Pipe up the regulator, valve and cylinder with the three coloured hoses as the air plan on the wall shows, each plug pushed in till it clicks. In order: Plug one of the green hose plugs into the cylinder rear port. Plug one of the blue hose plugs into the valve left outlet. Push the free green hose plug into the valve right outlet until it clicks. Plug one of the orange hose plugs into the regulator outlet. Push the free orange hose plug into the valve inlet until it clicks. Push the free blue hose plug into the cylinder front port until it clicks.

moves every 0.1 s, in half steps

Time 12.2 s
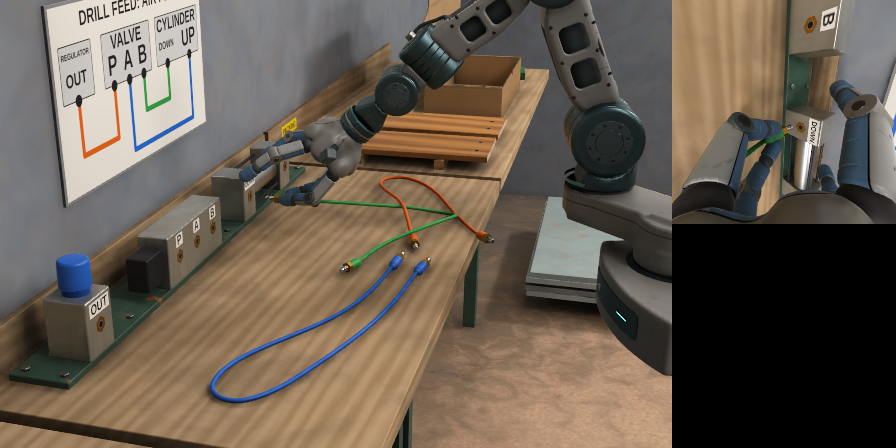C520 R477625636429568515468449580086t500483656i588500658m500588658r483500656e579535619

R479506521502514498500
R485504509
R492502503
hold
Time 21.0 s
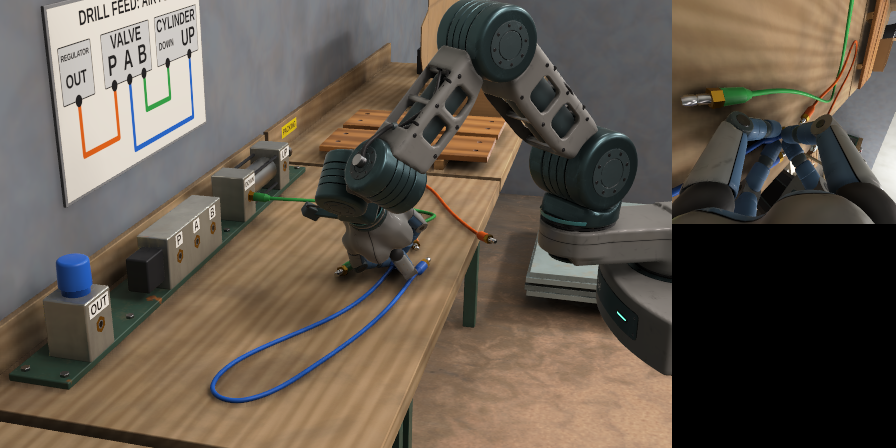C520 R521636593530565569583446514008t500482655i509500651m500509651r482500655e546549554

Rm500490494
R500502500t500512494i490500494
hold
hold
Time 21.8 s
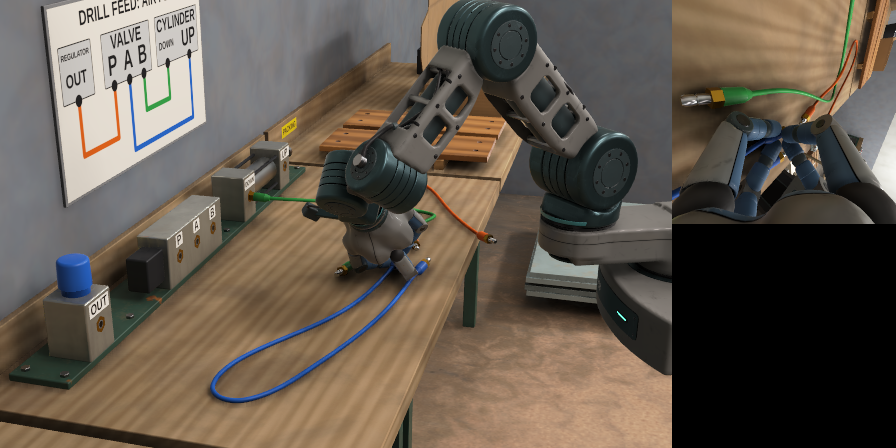C520 R521637593530566569583447514009t500482655i509500651m500509652r482500655e546549554

R500504500t500522487i477500483m500476482r533500477
Rt500524485i473500479m500473478r537500473
Rt500527482i470500474m500470474r540500468
Rt500528481i469500473m500468472r541500466
hold
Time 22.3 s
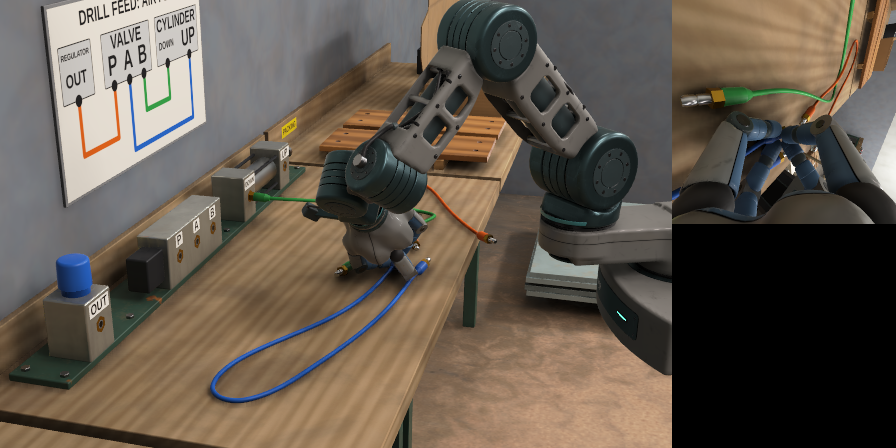C520 R521637593530566569583447514007t500483655i508500651m500508651r483500655e546549554

Rt500526484i492500497m500491496
Ri513500504m500513504
Ri518500507m500518507
Ri520500508m500520508
Ri521500506m500521506
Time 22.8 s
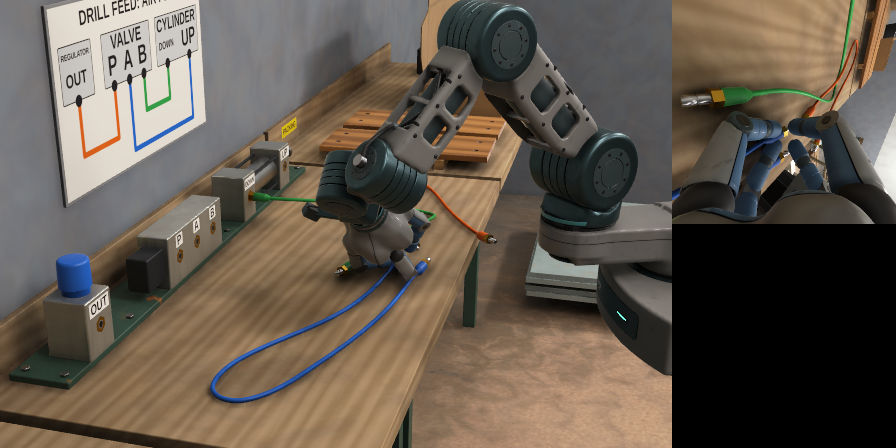C520 R521637593530566569583447514023t500482655i524500658m500524658r483500655e546549554

Ri521500505m500521505
Ri522500504m500522504
Ri522500502m500522502
Ri522500500m500522500
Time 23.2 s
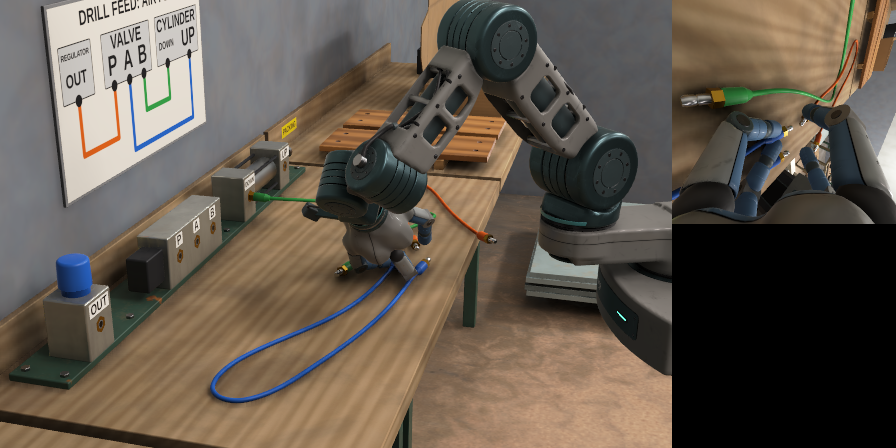C520 R521637593530566569583447514049t500482655i550500663m500550663r483500655e546549554

Ri522500499m500522499
Ri522500497m500522497
Ri522500496m500522496
hold
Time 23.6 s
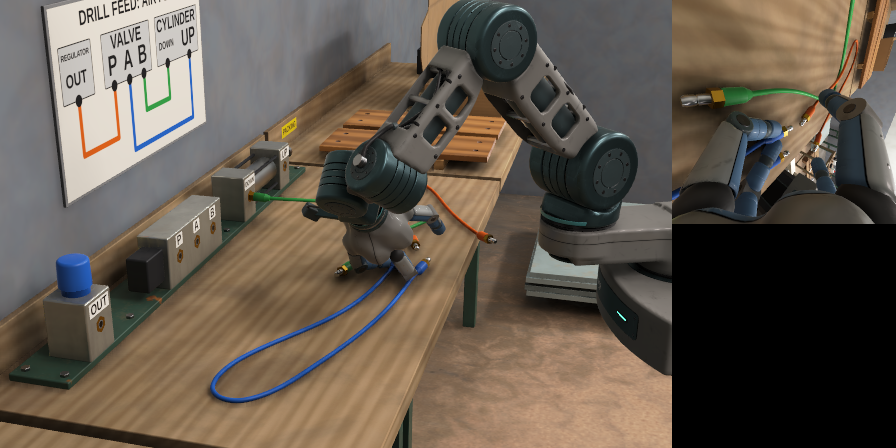C520 R521637593530566569583447514075t500482655i576500661m500576661r483500655e546549554

hold
R500496500
R496488500
R486476497500492500500
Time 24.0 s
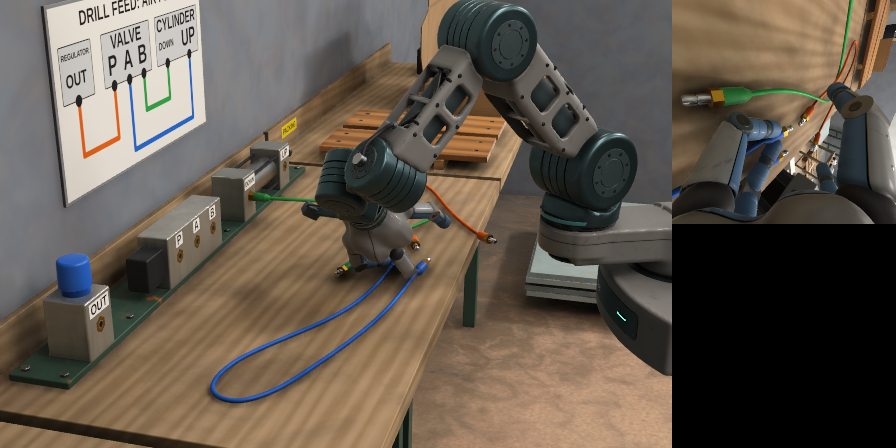C520 R521636593530566569583446514083t500482655i584500659m500585659r483500655e546549554

R474468494500484500500
R461468489498468500500
R451472489498454500500
R445476488496448502500
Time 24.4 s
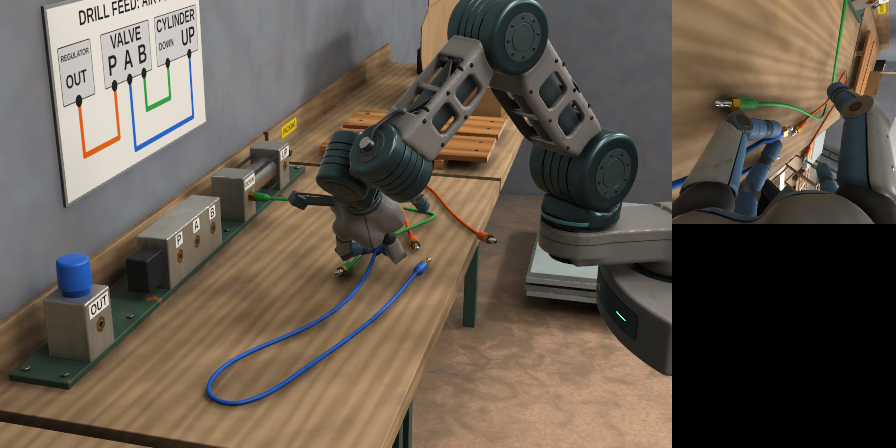C520 R513629592515567573578447533084t500482655i585500659m500585659r483500655e550546553

R443480490496448502500
R441486490496448500500
R441490488496448500500
R441492490496448500500
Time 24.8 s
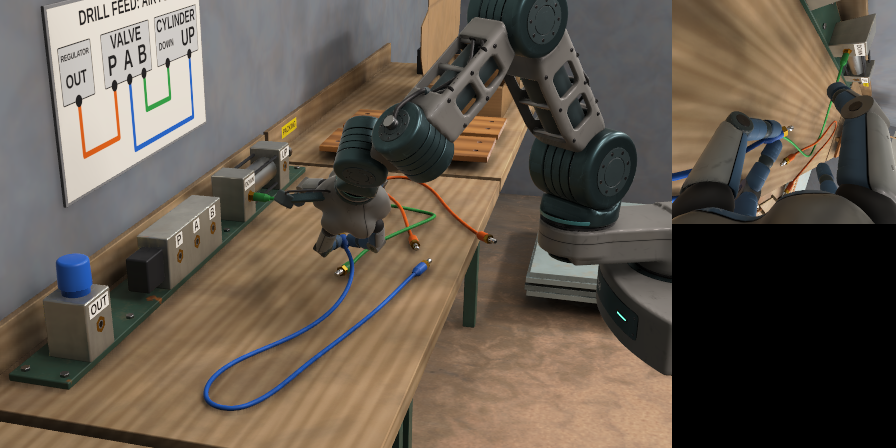C520 R501626589490569572562448559084t500482655i585500659m500585659r483500655e556541556

R440492492496446500500
R438494492496446500500
R438496494496448500500
R438498496496448500500
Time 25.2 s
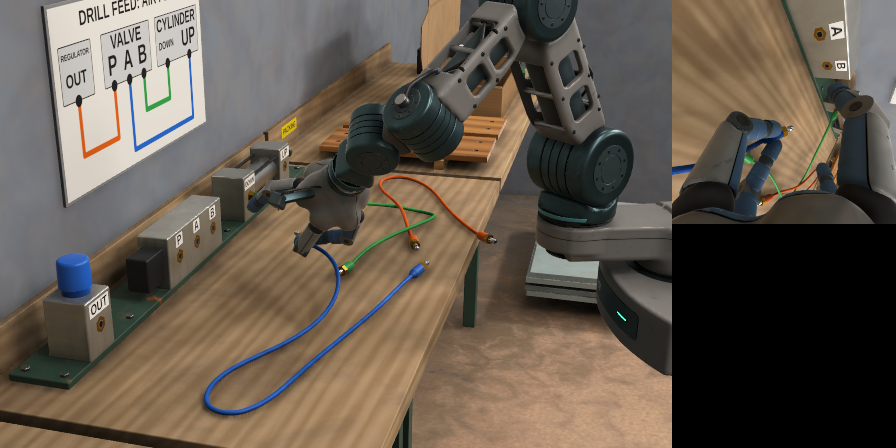C520 R485625587461571559530449581084t500482655i585500659m500585659r483500655e560538564

R438498496494448498500
R438500496494448498500
R438500498496446498500
R442504502496446498500
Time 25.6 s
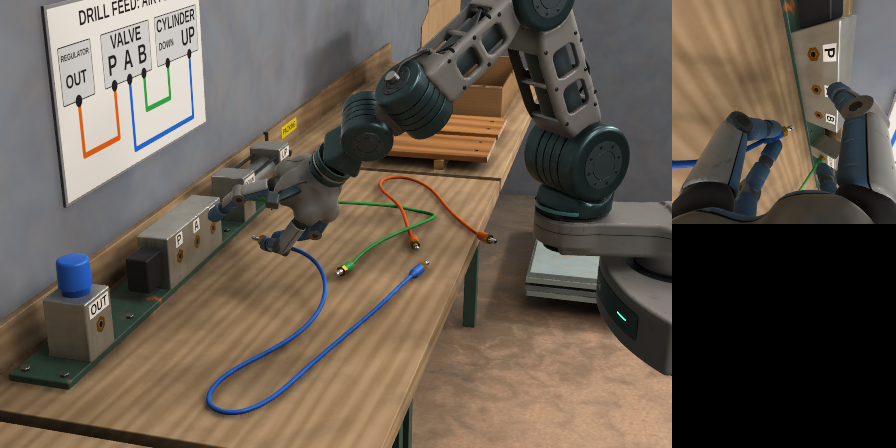C520 R471625585444573539496451587084t500482655i585500659m500585659r483500655e562536575

R446504504496450498500
R456504505496462498500
R466504506498476498500
R476504504498488500500
